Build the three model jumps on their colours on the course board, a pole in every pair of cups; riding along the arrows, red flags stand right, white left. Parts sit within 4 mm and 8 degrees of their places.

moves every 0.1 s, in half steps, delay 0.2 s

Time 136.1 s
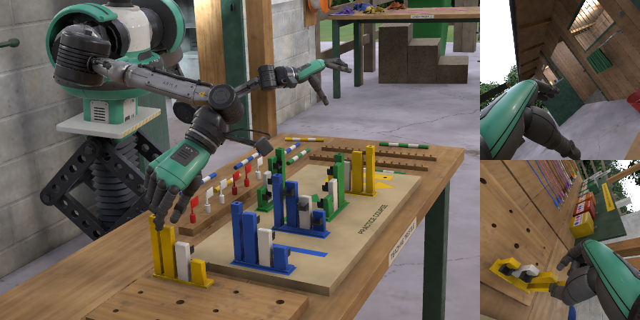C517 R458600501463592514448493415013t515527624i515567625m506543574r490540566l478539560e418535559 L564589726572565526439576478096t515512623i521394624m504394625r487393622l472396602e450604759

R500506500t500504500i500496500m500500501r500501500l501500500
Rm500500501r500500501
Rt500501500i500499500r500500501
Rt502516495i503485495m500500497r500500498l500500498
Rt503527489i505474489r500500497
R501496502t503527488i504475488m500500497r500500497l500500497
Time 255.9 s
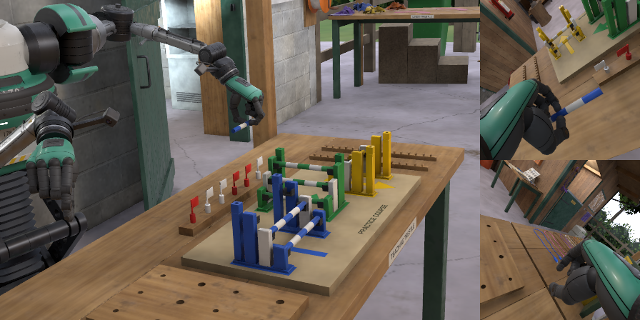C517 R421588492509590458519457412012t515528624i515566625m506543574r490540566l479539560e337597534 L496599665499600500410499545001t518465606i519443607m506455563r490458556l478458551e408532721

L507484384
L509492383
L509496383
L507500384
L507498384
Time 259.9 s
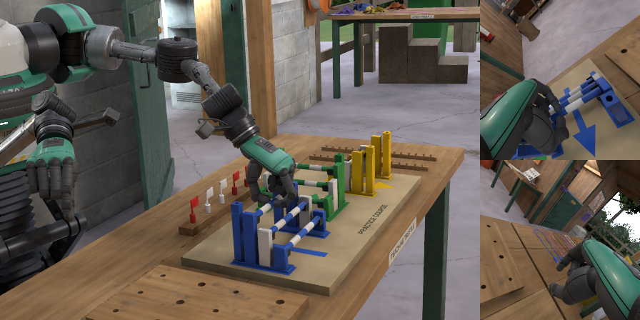C517 R421588492509590458519457412012t515528624i515566625m506543574r490540566l479539560e337596534 L507607532500600501411500546001t518465606i519443607m506455563r490458556l478458551e457547623

Lt500502500i500498500
L500496500t500503501i500498500
L500486500t500504500i499496500
L498474501i499496500m500501502r500501502l500501501
L498472501t500501500m500501506r500501504l500502504
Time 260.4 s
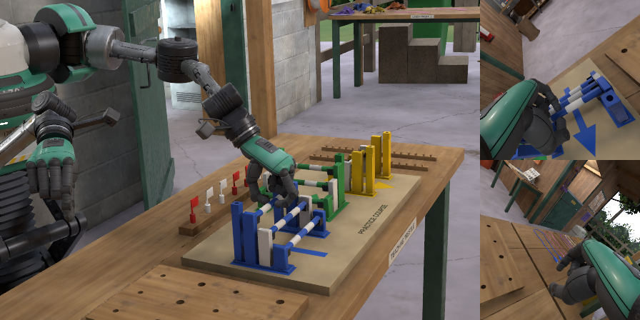C517 R421588492509590458519457412012t515528624i515566625m506543574r490540566l479539560e337597534 L507606532500600501411500546006t518469606i518439607m506455563r490458556l478458551e457547623

L500476500m500502507l501503504
L500486500m500500506r500501506l501501505
Li500499500m500500505
Lm500499504r500501505l500500503
Lr500500502
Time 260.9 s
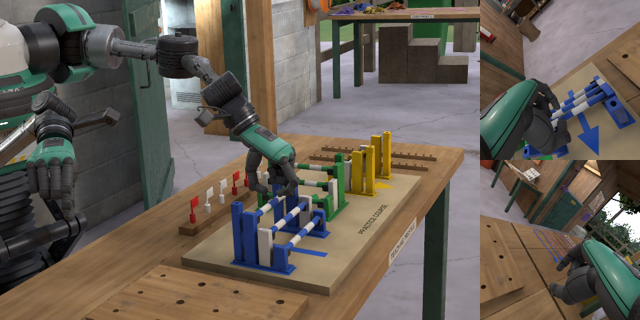C517 R421588492509590458519457412012t515528624i515566625m506543574r490540566l479539560e337597534 L507601532500600501411500546008t518470606i518436607m506457571r490459562l479461556e457545624

Li500500501r500500501
Lt500503504i499496506l500500501
Lt500514514i497484515
Lt501528517i497469515r500500501
Lt498536511i499466508
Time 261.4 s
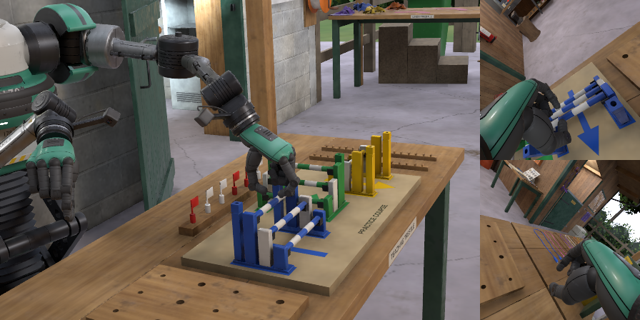C517 R421588492509590458519457412012t515528624i515566625m506543574r490540566l479539560e337597534 L507601532500600501411500546017t518475613i516429616m506456574r490460565l478461559e457545624

Lt499526503
Lt498512499i501491499
Lt498505499
hold
L498496501t499494501i500502501
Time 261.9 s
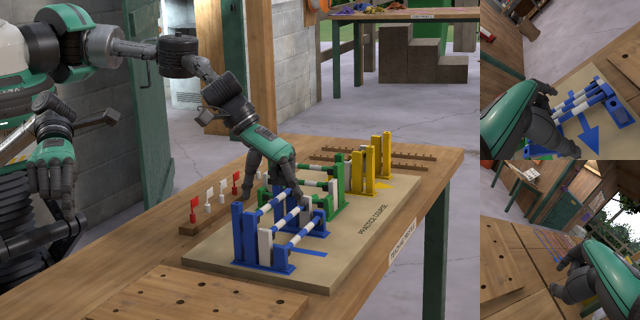C517 R421588492509590458519457412012t515528624i515566625m506543574r490540566l479539560e337597534 L507601532500600501411500546071t515512623i515395624m506456574r490460566l478461559e457545624

L492484511t500487501i500507501
L482472526499498498500t500486501i500512501
L465472553i500512500e522482573
L447482577497496499500i500512500e523484597
L437492594497496499500t500497498i500513500
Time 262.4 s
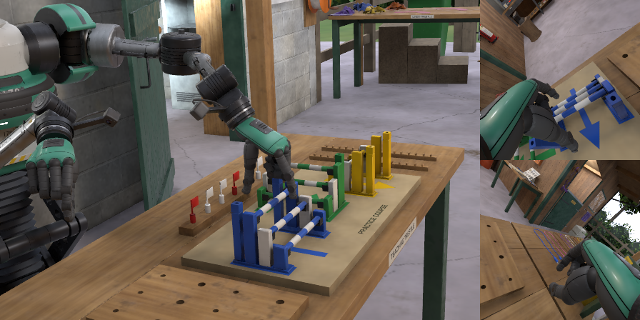C517 R421588492509590458519457412012t515528624i515566625m506543574r490540566l479539560e337596534 L503597537502600501411501545049t515497626i515408625m506456574r490460566l478461559e460543632

L434498596499494498500t500491499i500513500
L434500596499494498500t500488500i500512500
L431502595499494498500t500488500i500512500
L432506597499496498500t500490500i500512500e488494594
L435512593499496498500t500491500i500505500e483494585
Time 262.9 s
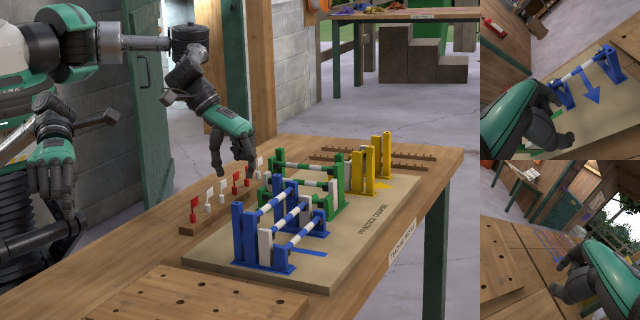C517 R421588492509590458519457412012t515528624i515566625m506543574r490540566l479539560e337597534 L484596564505600497409506540025t515483624i515430625m506456574r490460566l478461559e462543659

L444530581500496500500t500491500i500505500e481502570
L453546564t500491500e483508553
L471548539503498501500t500499500i500506499r500500499
L487540518t500500501i500501500r499500500
L496524505t501500500
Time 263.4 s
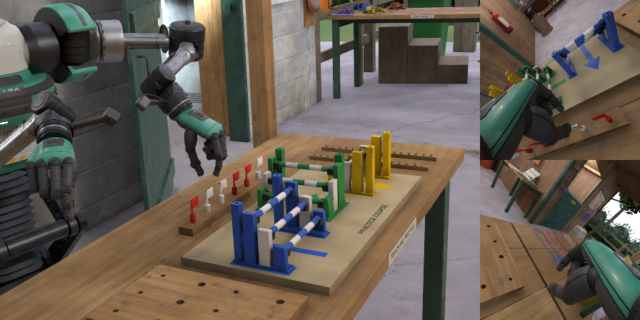C517 R421588492509590458519457412012t515528624i515566625m506543574r490540566l479539560e337596534 L473605581506600497408507538011t515473624i515438625m506456574r490460566l478461559e458543675

L498508501500500500500t500494499i500504499m500500499r500500499
L500500500t500496500i499500500m499500500r501500500
Lt500496499i500503499
Lt500500501i500497500m500500501r500500501
Lt500501500
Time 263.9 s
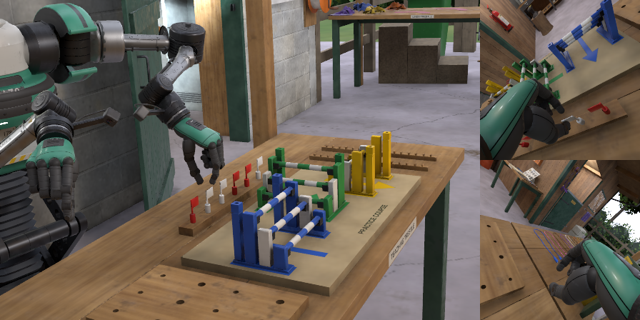C517 R421588492509590458519457412012t515528624i515566625m506543574r490540566l479539560e337596534 L473607581506600497408507538006t515469624i516439625m506456574r491460566l478461559e458544675

L502504499t500501500
L503514496
L503524496
L500528500
L501526502500498500500t500497500i500502501
L500520500
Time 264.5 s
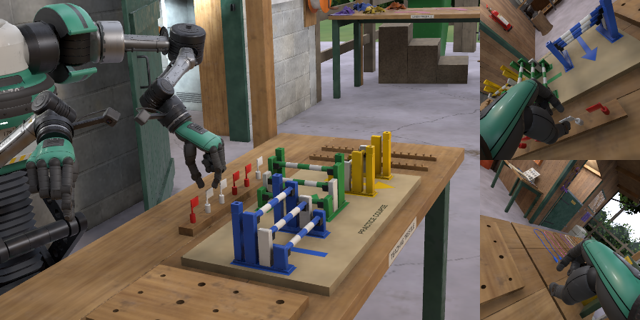C517 R421588492509590458519457412012t515528624i515566625m506543574r490540566l479539560e337596534 L473611581506600497408507538008t515470624i516437625m506456575r490460566l478461559e458546674

L500512500t500495500i500504500
Lt500496500i501506500
Lt500496500i501506500
Lt500496500i501505500
Lt499496500i500506500
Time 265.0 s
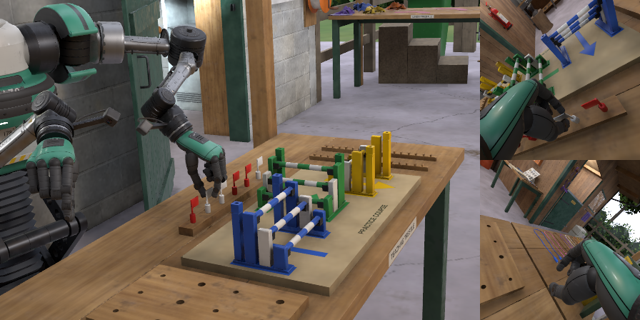C517 R421588492509590458519457412012t515528624i515566625m506543574r490540566l479539560e337596534 L473615581506600497407507537000t515464624i516442626m506456575r490460566l478461559e458547674

Lt500496500i500505500
L499488498t500496500
L499470498t501498499i501504499
L501446497t501493497i501507497m500500498r500500498l501500499
L502422495t501491497i501509497m500500497r500500497l501500497
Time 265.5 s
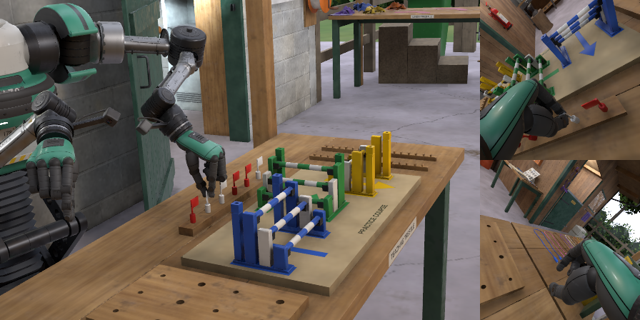C517 R421588492509590458519457412012t515528624i515566625m506543574r490540566l479539560e337596534 L473613581506600497407507537000t515461625i517448626m506456575r490460566l478461559e458546674

L506404481i501508497m500500497r500500497e507468492
L510398465t501491497m500500497r500500497l501500497
L515402444i502509497m500500497r500500497
L520414425m500500497r500500497l500500498
L524430411m500500497r500500497l500500498
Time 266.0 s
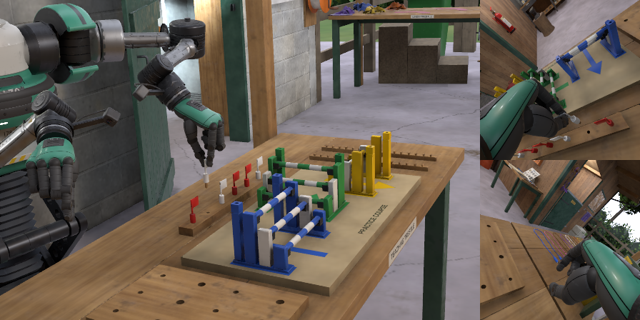C517 R421588492509590458519457412012t515528624i515566625m506543574r490540566l479539560e337597534 L475591575506600497407507537000t515460624i517448626m506456570r490460562l479461556e460539669

L527446400e511480400
L529460395m500500497r500499497l500499498e505480397
L532470391499502498500e497486395
L532482389m500500497e488492395
L533490386r499499499l500499499e478494389
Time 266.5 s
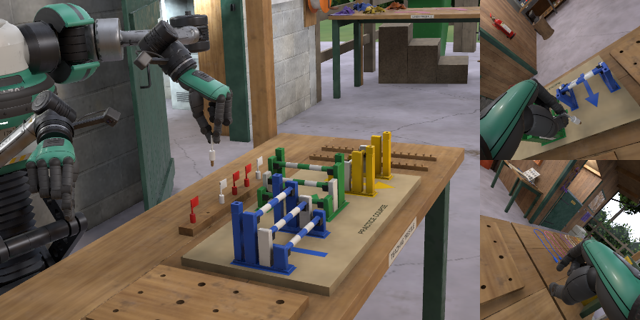C517 R421588492509590458519457412012t515528624i515566625m506543574r490540566l479539560e337597534 L482575550505600498407506537000t515460624i517448626m506456566r491460558l479460553e462535643

L532500391e471498393
L528514402m500499499r499499499l500499499e465504403
L523524426
L514532458
L506532485r500498499
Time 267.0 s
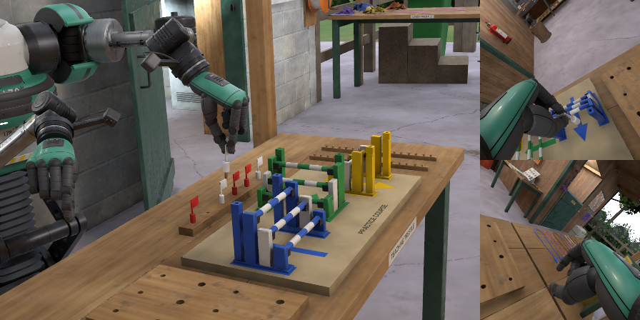C517 R421588492509590458519457412012t515528624i515566625m506543574r490540566l479539560e337596534 L489575522505600498408505538000t515460624i518448626m506455563r490458557l478459551e454534616

L504518498
hold
hold
hold
L500506500499500494500
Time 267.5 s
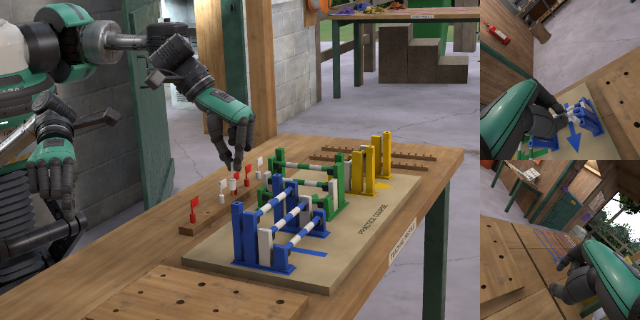C517 R421588492509590458519457412012t515528624i515566625m506543574r490540566l479539560e337596534 L491580519506600498408507538000t515460624i518448626m506455563r490457556l478459551e453536614

L500512500496500489500
L500512500497500490500
L500508500
L501506502
L501506502
